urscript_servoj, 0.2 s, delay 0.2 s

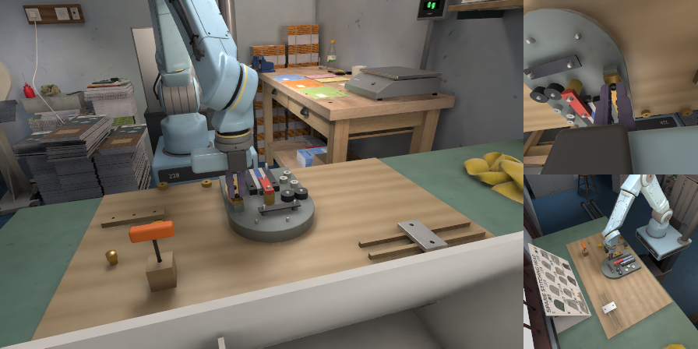R joints -2 33 14 109 -23 45 14, 530 103 75, 0 1 -100, -5 -100 -1, 8. Torso joints 506. Camera 1021 46 349, -88 19 -44, 23 97 -4
servoj([-0.0312, 0.5809, 0.2455, 1.9079, -0.4101, 0.7859, 0.2398])
rq_move(228)
set_torso([0.506])

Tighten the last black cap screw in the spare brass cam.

servoj([-0.2152, 0.5724, -0.0070, 1.8982, -0.1985, 0.7798, 0.9684])
rq_move(255)
